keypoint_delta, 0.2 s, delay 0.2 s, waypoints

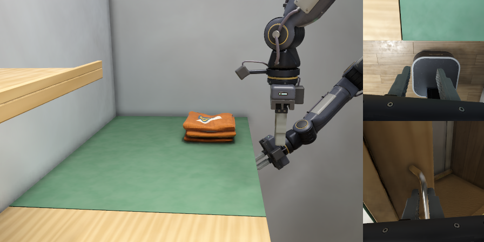R 230 488 1237, -85 51 -15, 52 85 -7, 14. L 214 250 817, 0 100 0, 20 0 98, 44. Base. Camera 1192, 0 25 97, 100 2 0

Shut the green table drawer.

R500500499495490500509512499 L500500500499500500500500500 B499501500
